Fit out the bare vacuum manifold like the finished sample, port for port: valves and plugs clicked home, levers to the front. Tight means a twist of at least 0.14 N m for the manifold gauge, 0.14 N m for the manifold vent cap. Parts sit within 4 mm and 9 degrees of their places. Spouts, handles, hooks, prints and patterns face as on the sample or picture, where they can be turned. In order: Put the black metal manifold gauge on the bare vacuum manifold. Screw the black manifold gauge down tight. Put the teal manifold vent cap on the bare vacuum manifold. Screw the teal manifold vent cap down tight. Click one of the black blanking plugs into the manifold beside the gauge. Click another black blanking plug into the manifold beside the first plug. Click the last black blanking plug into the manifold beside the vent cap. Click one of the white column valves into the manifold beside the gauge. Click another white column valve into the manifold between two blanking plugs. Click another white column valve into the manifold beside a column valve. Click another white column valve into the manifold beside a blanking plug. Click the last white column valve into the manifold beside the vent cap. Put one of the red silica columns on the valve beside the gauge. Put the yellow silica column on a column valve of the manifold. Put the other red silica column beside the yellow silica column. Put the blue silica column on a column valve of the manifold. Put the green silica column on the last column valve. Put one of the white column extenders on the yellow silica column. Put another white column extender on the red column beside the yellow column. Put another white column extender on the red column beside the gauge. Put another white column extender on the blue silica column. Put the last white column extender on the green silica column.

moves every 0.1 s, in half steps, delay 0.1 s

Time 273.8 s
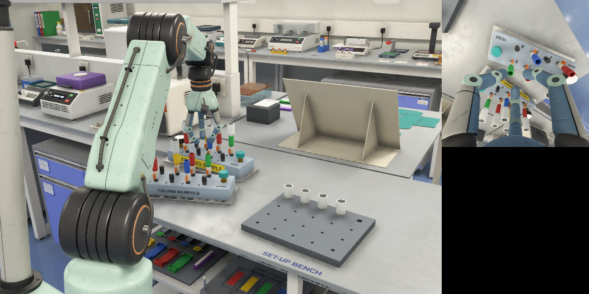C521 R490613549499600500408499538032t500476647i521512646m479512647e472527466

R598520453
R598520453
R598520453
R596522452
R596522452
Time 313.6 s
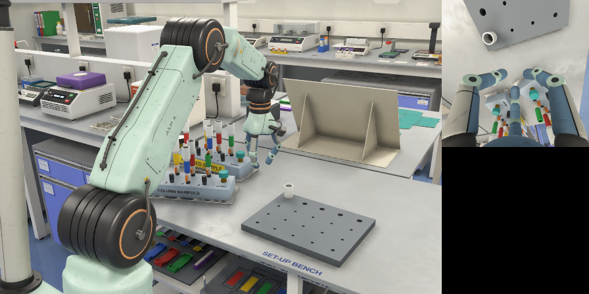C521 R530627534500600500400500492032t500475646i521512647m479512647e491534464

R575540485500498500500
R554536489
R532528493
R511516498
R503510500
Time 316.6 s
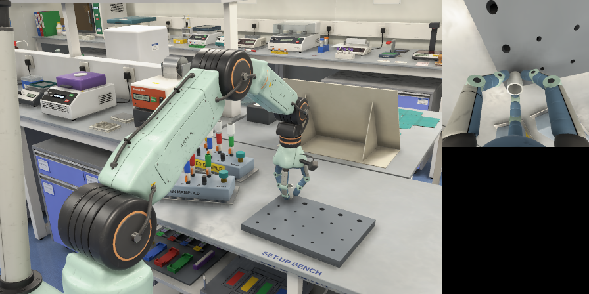C521 R546649531500600500400500491022t500481648i516509648m483510648e500547469

Rt500512493i483490490m517490490
Rt500519488i474485482m526485482
R500498500t500521488i473485481m527484481
R500490500t500520489i474485482
R500480500
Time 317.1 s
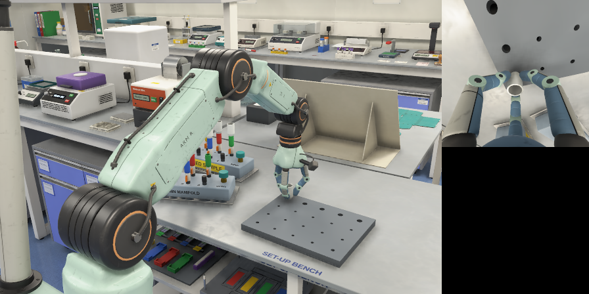C521 R546648531500600500400500491018t500483646i514508646m485509646e500546468

R500470500i475486482
R497464500
R488458505500502500500
R474458513
R452456521500504500500
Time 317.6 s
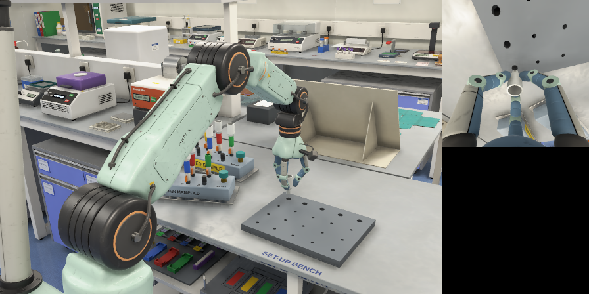C521 R544639532500600500400500492018t500483646i514508646m485509647e497541467

R432452528500506500500
R419452535500508500500
R416454537500508500500
R414456539499508501500
R413458537499508501500
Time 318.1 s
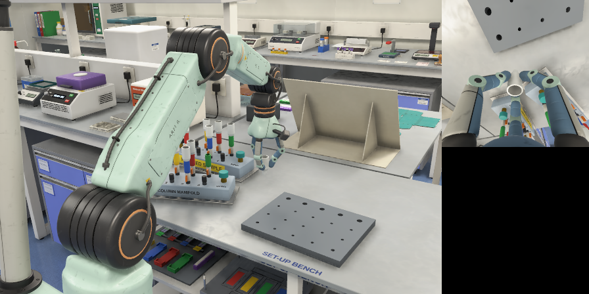C521 R524626541500600500400500498018t500483646i514508646m485509647e485534468

R413460537500508500500
R411460539501510501500
R411462539500510503500
R411466539499508501500i475487483m526483481
R423478534500506500500
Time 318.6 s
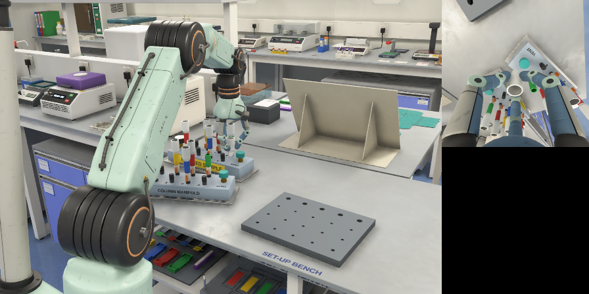C521 R500615551500600500400500507018t500483646i514508646m485509647e474533471

R436488527501506501500
R458498519
R477508510
R493508504
hold
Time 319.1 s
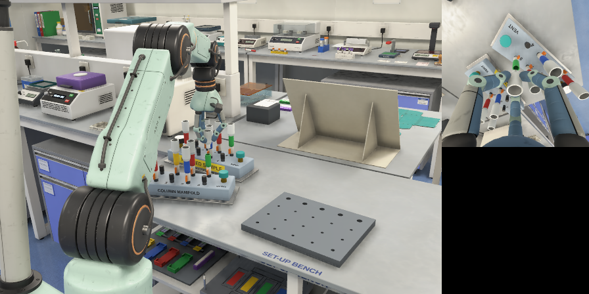C521 R487614557500600500401500510018t500483646i514509646m485509647e470534473

hold
R500502500
hold
hold
hold
R500508500
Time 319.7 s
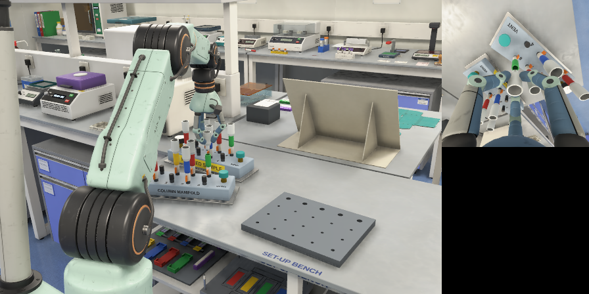C521 R487615557500600500400500510018t500483646i514509646m485509647e470534473

R500516500
R500520500
R500520500
R500516500
R500512500
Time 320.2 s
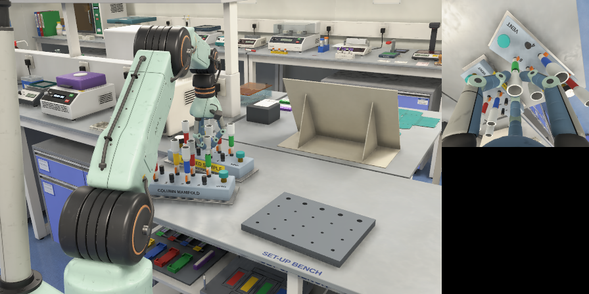C521 R487619557500600500400500510018t500483646i514509646m485509647e470535474

R500512500
R500512500
R500512500
hold
hold
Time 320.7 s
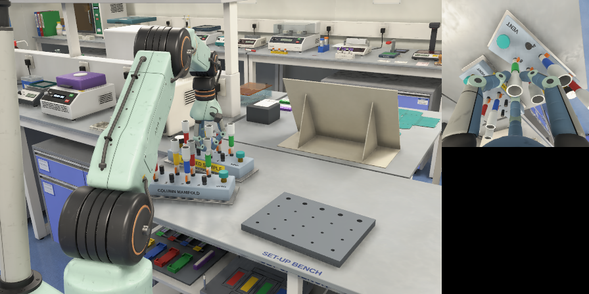C521 R487620557500600501400500510018t500483646i514509646m485509646e470535474

R500514500t500522488i473485481m530482478
R499520499t500524486i471484479m531481475
R499526499m532481474
R500528500i470484478m531481475
R500528500
R500526500
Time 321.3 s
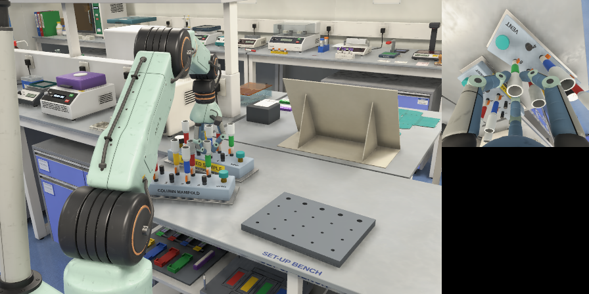C521 R487623557500600501400500510017t500483646i513508645m485509646e471536475

R500526500t500524486i470482477m531482477
R500524500
R500514500
R500508500
R500502500
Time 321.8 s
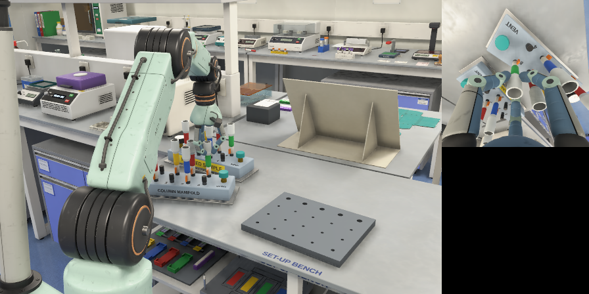C521 R487624557500600501400500510017t500483646i513508645m485510646e471536475

R500498500
R500498500
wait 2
Rt500513494i484490491m517489491
Rt500499500i499500500m501500500
Rt500498500i502501500m498501500
Rt500496500i503502500m497502500
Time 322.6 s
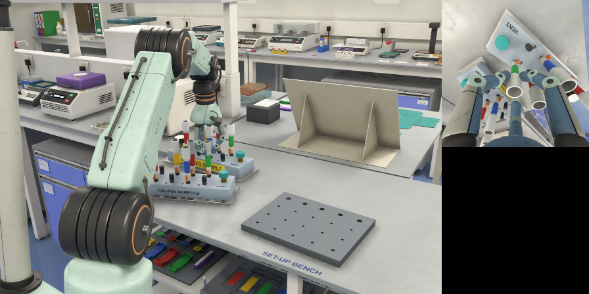C521 R487623557500600500400500510020t500481646i514509646m484510647e471536475

Rt500494500i506503500m495503500
Rt500494500i507504500m495503500
Rt500497500i505503500m496501500
hold
R500496500i501500501
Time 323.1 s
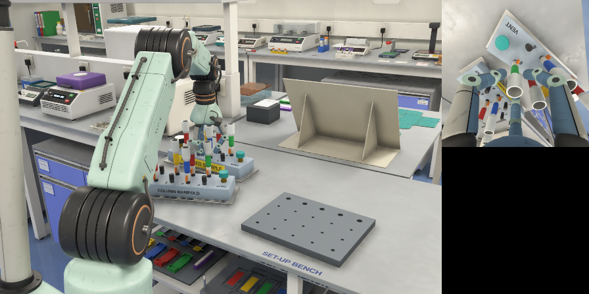C521 R487623557500600500400500510035t500474646i521513646m478513647e471536475

R500488500
R500474500
R500460500
R500444497
R499428496
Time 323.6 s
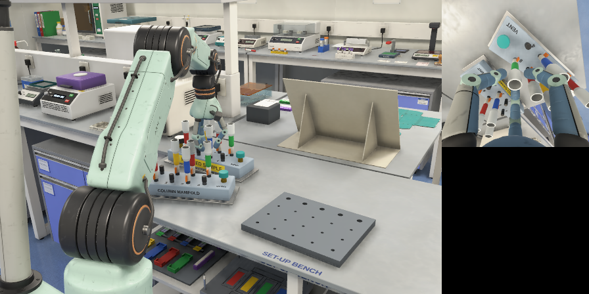C521 R487616557500600500400500510035t500474646i522513647m478513647e470534473

R496420490
R494422481
R494430476
R495440470
R495454470
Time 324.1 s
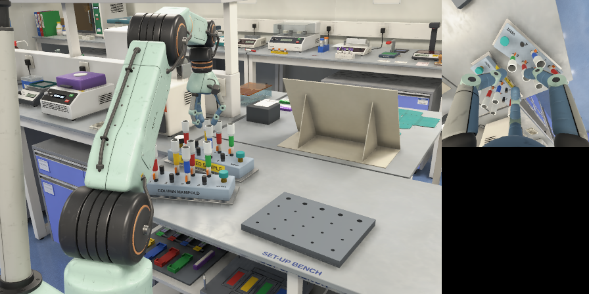C521 R486596552500600501401500510035t500474646i522513647m478513647e469526466

R494468476
R497482484
R498492491
R499496496
hold
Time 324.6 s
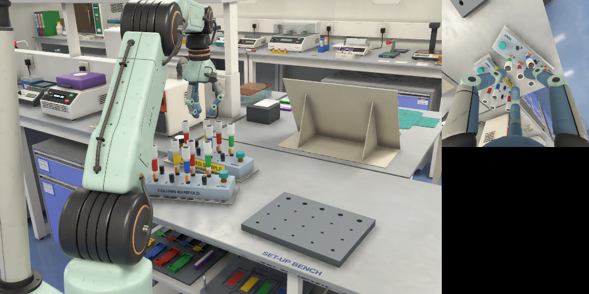C521 R485590547500600500401500510035t500474646i522513647m478513647e468522462

R500500497
hold
R500500500
hold
hold
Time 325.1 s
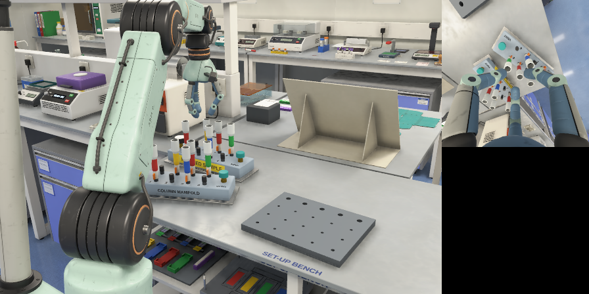C521 R485590547500600500401500510035t500474646i522513647m478513647e468522462

hold
hold
hold
hold
hold
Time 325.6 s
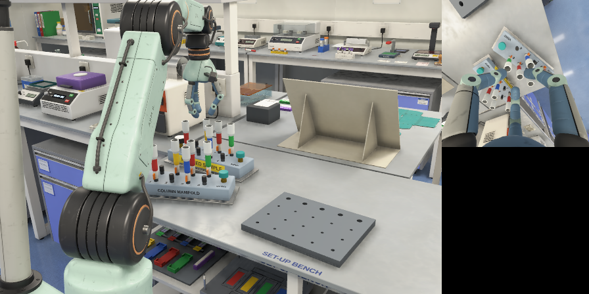C521 R485590547500600500401500510035t500474646i522513647m478513647e468522462

done
